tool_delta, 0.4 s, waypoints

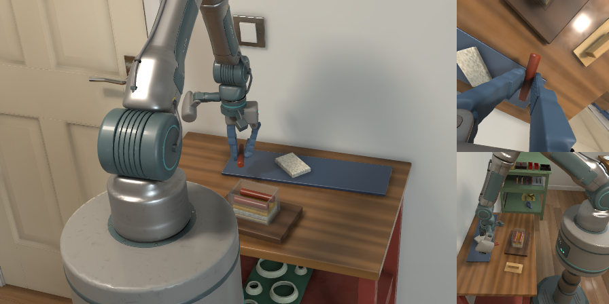R -47 1082 1674, 0 100 1, -100 0 4, 16. Camera 1165, -4 54 84, 100 7 0

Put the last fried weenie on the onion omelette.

R598477469500501420498
